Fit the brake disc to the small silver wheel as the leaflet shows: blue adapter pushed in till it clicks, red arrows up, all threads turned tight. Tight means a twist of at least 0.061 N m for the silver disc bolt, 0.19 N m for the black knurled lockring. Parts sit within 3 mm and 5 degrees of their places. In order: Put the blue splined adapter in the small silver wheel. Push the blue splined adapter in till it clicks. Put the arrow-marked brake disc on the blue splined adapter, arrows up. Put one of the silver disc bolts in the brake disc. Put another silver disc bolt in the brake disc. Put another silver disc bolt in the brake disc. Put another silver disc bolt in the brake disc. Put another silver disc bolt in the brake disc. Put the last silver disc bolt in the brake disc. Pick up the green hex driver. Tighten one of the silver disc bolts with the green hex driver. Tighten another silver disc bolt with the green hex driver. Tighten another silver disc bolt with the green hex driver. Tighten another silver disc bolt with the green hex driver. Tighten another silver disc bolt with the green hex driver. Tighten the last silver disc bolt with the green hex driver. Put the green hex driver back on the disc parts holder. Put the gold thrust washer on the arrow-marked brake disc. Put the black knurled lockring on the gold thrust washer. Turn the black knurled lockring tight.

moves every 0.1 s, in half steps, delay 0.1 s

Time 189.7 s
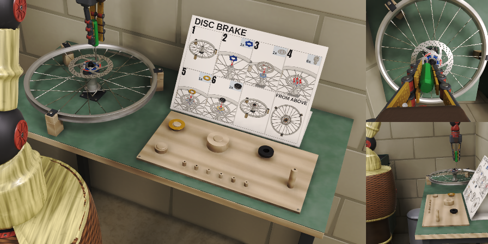C540 R438691581500600500473500404021e426569489

R495488495500390500500
R493488493500384500500
R494486491500384500500
R494486491500384500500
R493488493500382500500
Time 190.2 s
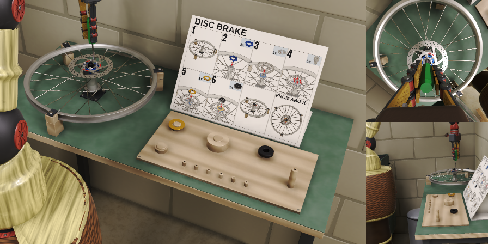C540 R437689580500600500555500417021e426568488

R493490495500382500500
R493494493500382500500
R493496493500382500500
R492496490500384500500
R492496490500384500500
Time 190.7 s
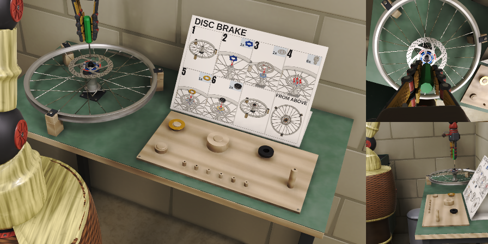C540 R435688579500600500600500505021e425567487

R492498490500382500500
R492498490500382500500
R491498492500382500500
R491496492502382500500
R491496492502382500500
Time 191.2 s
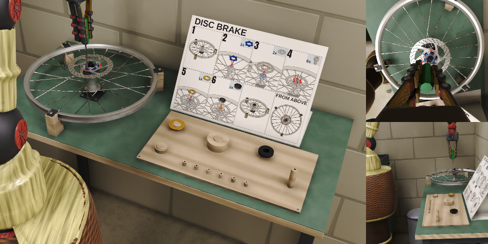C540 R432688577500600499547501588021e423566486

R491496492502384500500
R493498493500384500500
R495504493500382500500
R499510496500384500500
R501514496500396500500
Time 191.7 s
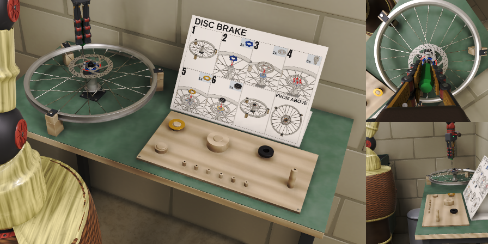C540 R430689576500600500440500580021e422566485

R503512496500416500500
R501506496502450500500
R501498496502480500500
Re499502514
R502496498
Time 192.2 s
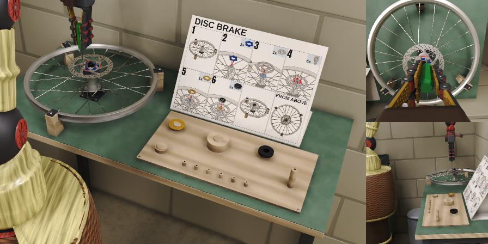C540 R430691576500600500409500541021e422566485

hold
hold
hold
R501498496
R501500496
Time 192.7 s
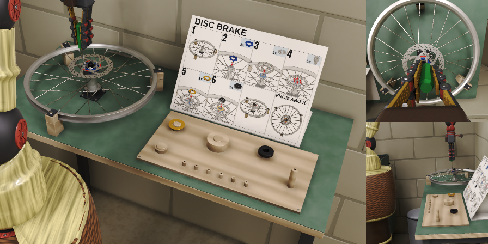C540 R430691576500600500409500541021e422566486

R503502496
R503504496
R502504498
R502504498500508500500
R502506498500548500500
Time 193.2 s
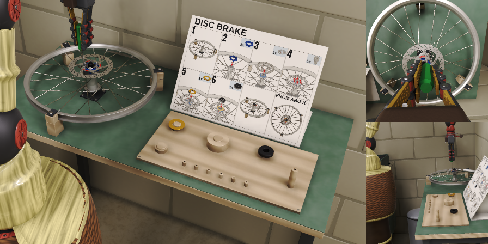C540 R430692576500600500410500543021e423567486

R503506496500594500500
R503506496500622500500
R503506496500628500500
R501504496500630500500
R501504496500630502500
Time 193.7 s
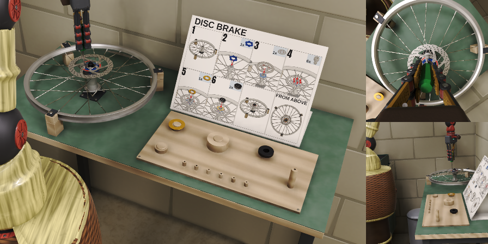C540 R430693576500600500473500596021e423567486

R501500496500628502500
R501500496500628502500
R501500496500628500500
R501500496500628500500
R501500496500628502500
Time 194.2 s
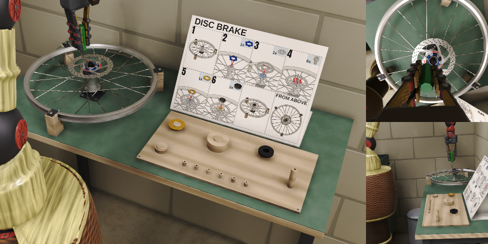C540 R430693576501600500575500566021e422567486

R503500496502628502500
R503500496502628502500
R501500496500628502500
R501500496500628500500
R501500496500628500500
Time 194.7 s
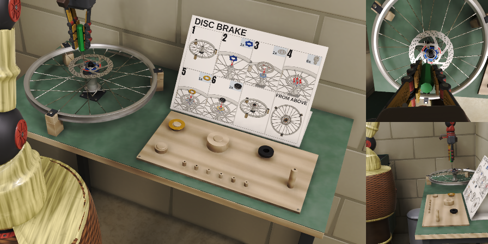C540 R430693576500600500592500461021e423567486

R501500496500628500500
R501500496500628502500
R501500496500628502500
R501500496500630500500
R501500496500630500500
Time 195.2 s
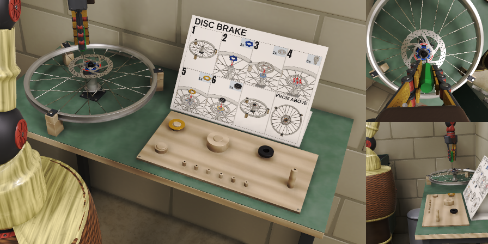C540 R430693576500600500505500400021e423567486

R501500496500628500500
R501500496500628502500
R501500496500620502500
R501500496500578500500
R501500496500532500500
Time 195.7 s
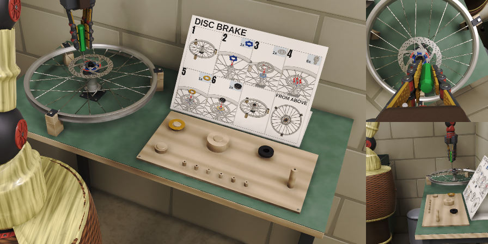C540 R430693576500600500413500451021e423567486

hold
hold
R501494496
R500488498498492500500
R499486496498450500500
R501490496500404500500
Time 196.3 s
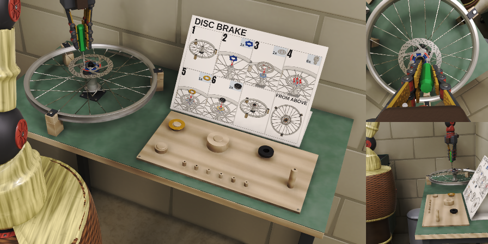C540 R430693576500600500413500452021e422566486

R501496496502378500500
R503496496500374500500
R503496496500374500500
R503496496500374500500
R503496496500374500500
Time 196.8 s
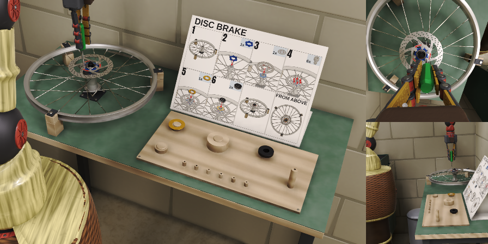C540 R430692575500600500491500400021e422566485

R503496496500372500500
R505496497500372500500
R504498499500372500500
R504498499500372500500
R502496498500372500500
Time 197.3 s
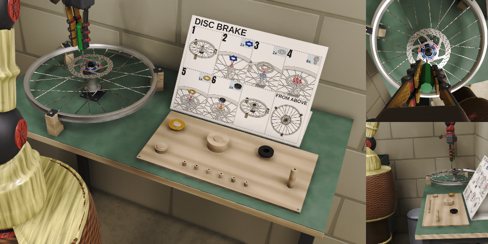C540 R430692575500600500586500449021e423566485

R502496498500374498500
R502496498500374498500
R502496498500372500500
R502496498500372500500
R502498500502372500500
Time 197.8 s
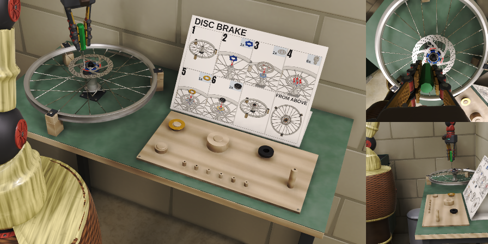C540 R430692575500600499584500555021e423566486

R500498500502372500500
R500496498500372500500
R500496498500374500500
R500496498500374500500
R500496498500372500500
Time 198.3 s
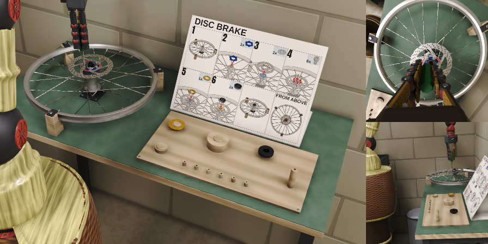C540 R430692576500600500476500597021e423567486

R500496498500372500500
R500498498502380500500
R500500498502422500500
R503502496
R503502496
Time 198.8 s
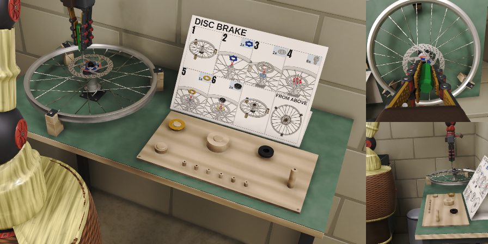C540 R430692576500600500410500543021e423567486

R501504496500508500500
R500502498500548500500
R502500498500594502500
R502500498500622502500
R503500496500630502500
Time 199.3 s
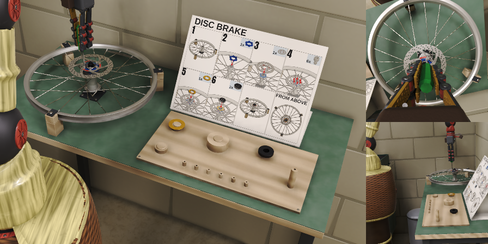C540 R430693576500600500426500567021e422567486

R503500496500630500500
R503500496500630500500
R501500496500628502500
R501500496500628502500
R501500496500630502500
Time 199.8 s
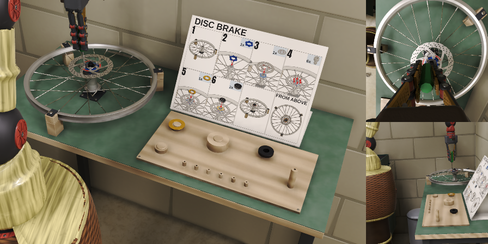C540 R430693576500600500529500596021e423567486

R501500496500630500500
R501500496500630500500
R501500496500628502500
R503500496502628502500
R503500496500630502500
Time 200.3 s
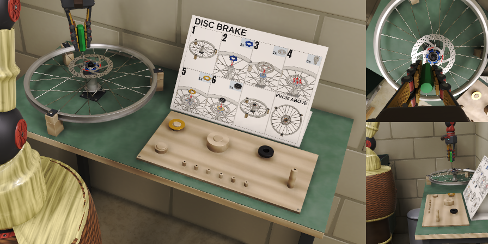C540 R430693576501600500599499516021e422567486

R501500496500630502500
R501500496500630500500
R501500496500628500500
R501500496500628500500
R501500496500628502500
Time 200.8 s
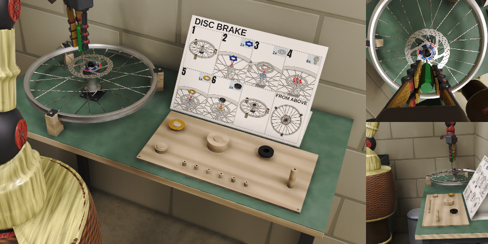C540 R430693575500600500557500418021e423567486

R501500496500630500500
R501500496500630500500
R501500496500630500500
R501500496500628502500
R501500496500620502500
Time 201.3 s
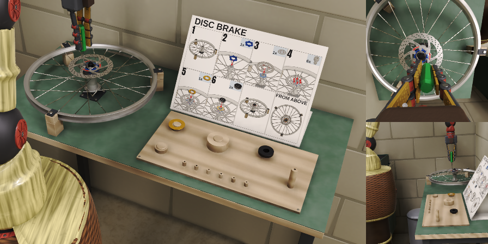C540 R430693576500600500442500419021e423567486

R501500496500580500500
R501500496500534500500
hold
R501500496
hold
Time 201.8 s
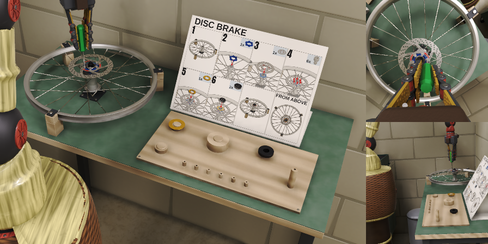C540 R430693576500600500412500453021e422567486

R501496496
R500490498
R498488498500474500500
R499488496500426500500
R501492494500388500500
R503496496500374500500
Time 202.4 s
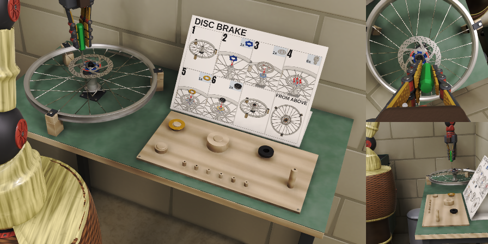C540 R429692575500600500431500427021e422566485

R503496496500374500500
R503498496500374500500
R503496496500372500500
R503496496500372500500
R505496497500372500500
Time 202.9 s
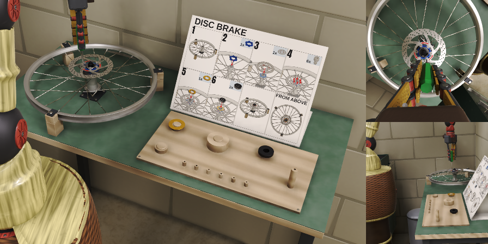C540 R430692575500600500535500406021e422566485

R505498497500372500500
R505498497500372498500
R502496498500374498500
R502496498500374500500
R502496498500372500500
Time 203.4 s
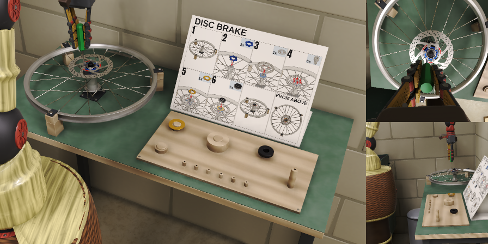C540 R430692575500600500600500490021e423566485

R504498499500372500500
R502496500500372500500
R502496500500372500500
R500496500502372500500
R500496498502374500500
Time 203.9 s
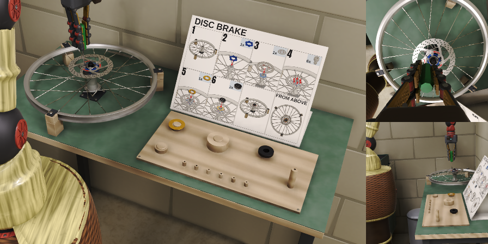C540 R430692576500600499552501586021e423567486

R500496498502374500500
R502496498500372500500
R500498500500372498500
R500498500500372500500
R498496498500372500500
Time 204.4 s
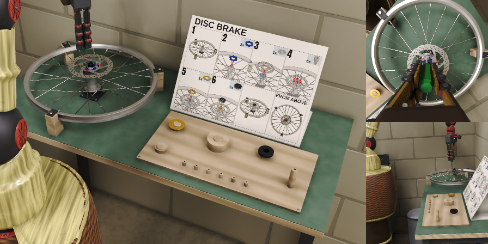C540 R430692576500600500436500577021e422567486

R501498496502400500500
R501500496502448500500
R503502496500484500500
R502504498
R502504498500526502500
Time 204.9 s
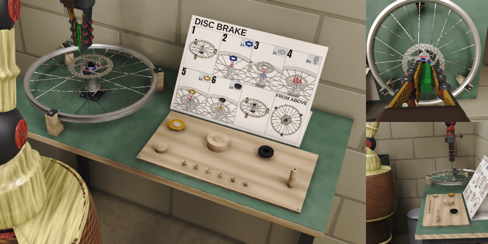C540 R430693576500600500409500541021e422567486

R502504498500576502500
R503504496500614500500
R503500496500626500500
R503500496500628500500
R503500496500628500500
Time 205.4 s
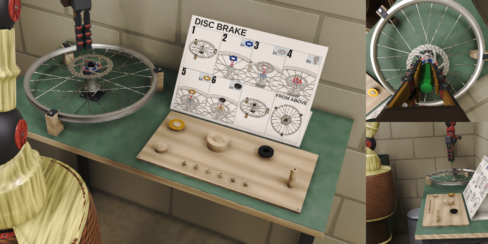C540 R430693576500600500463500593021e423567487

R503500496500630500500
R501500496500630500500
R501500496500630502500
R501500496500628502500
R501500496500628502500
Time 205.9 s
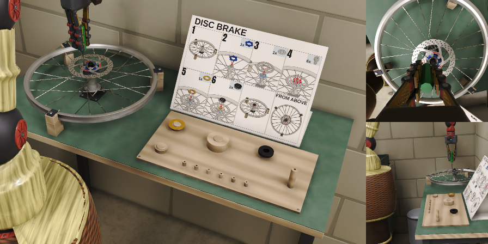C540 R430693576500600500568500574021e423567486

R501500496500628500500
R501500496500630500500
R501500494500630500500
R501500494502628502500
R501500494502628502500
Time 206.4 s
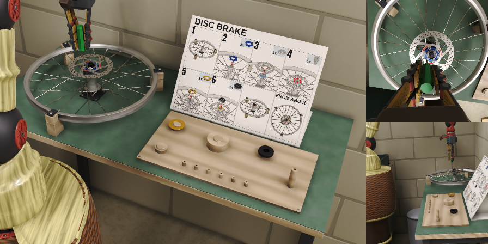C540 R430693575500600500592500461021e423567486

R501500496500630502500
R501500496498630502500
R501500496500628500500
R501500496500628500500
R501500496500628500500
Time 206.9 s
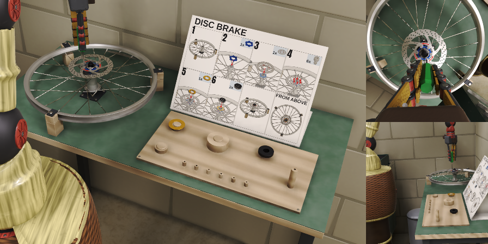C540 R430693575500600500516500401021e423567486

R501500496500628502500
R501500496500626502500
R501500496500628502500
R501500496500602502500
R501500496498554500500
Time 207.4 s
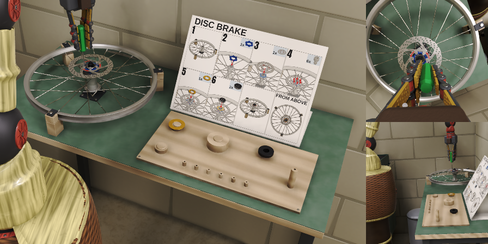C540 R430693576500600501415500448021e423567486

hold
hold
hold
R501494496
R500488498500490502500
R499486496500450502500
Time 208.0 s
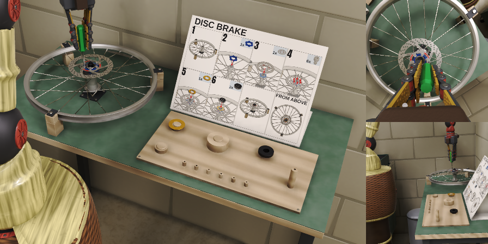C540 R430693576500600500411500453021e422567486

R499490496500404500500
R501494496500378500500
R503496496500372500500
R505496497500372500500
R505496497500374500500
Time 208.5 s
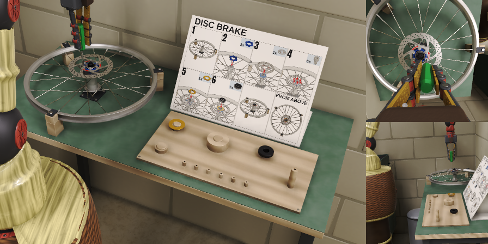C540 R429692575500600500469500405021e422566486

R503496496500374500500
R503498496500372500500
R503498496500372500500
R505496497500372500500
R504496499500372500500
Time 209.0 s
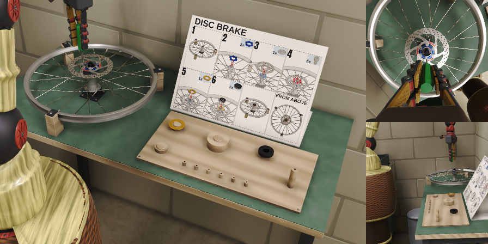C540 R430692575500600500579500439021e423566485

R502496498500372500500
R502498498500374500500
R502496498502374500500
R502496500502372500500
R502496500500372500500
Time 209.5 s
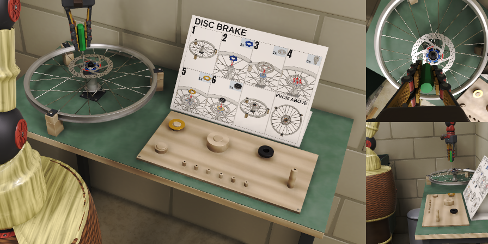C540 R430692575500600500594500535021e423566486

R502498498500372500500
R502498500500372500500
R500496500502372500500
R500496498502374498500
R500496498502374498500
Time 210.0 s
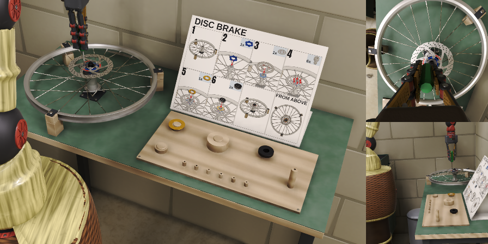C540 R430692576500600500509500600021e423567486

R500496498500372500500
R500496498500372500500
R500498498500380500500
R501500496500422500500
R501502496500468500500
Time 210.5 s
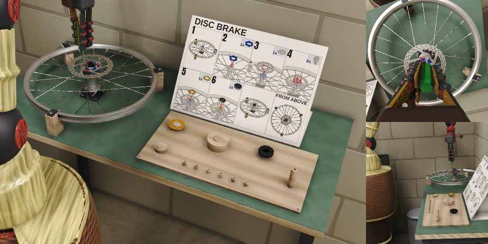C540 R430693576500600500411500546021e423567486

R500502498
R500504498500508500500
R502504498500546502500
R502502498500588502500
R503500496502612502500
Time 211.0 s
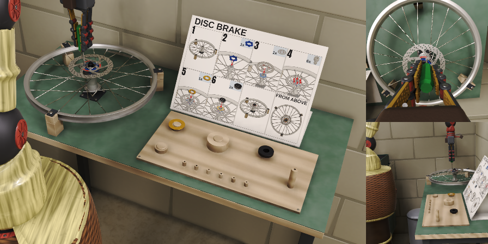C540 R430693576500600500419500558021e423567487

R503500496502618500500
R503500496500618500500
R503500496500618500500
R503500496500618502500
R501500496500620502500
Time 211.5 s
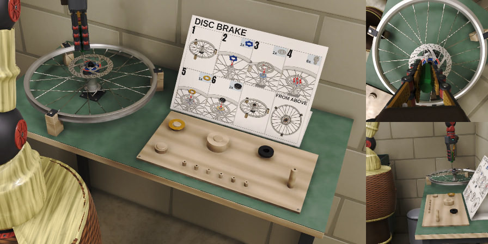C540 R430693576500600500496500600021e423567487

R501500496500620502500
R501500496500618500500
R501500496500618500500
R501500496500618502500
R503500496500618502500
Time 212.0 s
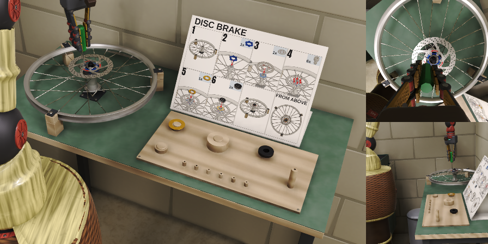C540 R430693576501600500584500554021e423567486

R503500496500618502500
R501500496500618500500
R501500494500618500500
R501500494502618500500
R501500494502618502500
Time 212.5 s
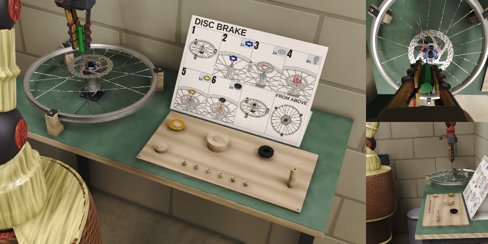C540 R430693576500600500590499456021e423567486

R501500496500618502500
R501500496498618502500
R501500496498618500500
R501500496500618500500
R501500496500618500500
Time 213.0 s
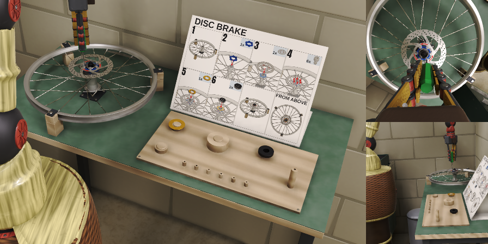C540 R430693576500600500509500400021e423567486

R501500496500612502500
R501500496500574500500
R501500494500532500500
R501500494
hold
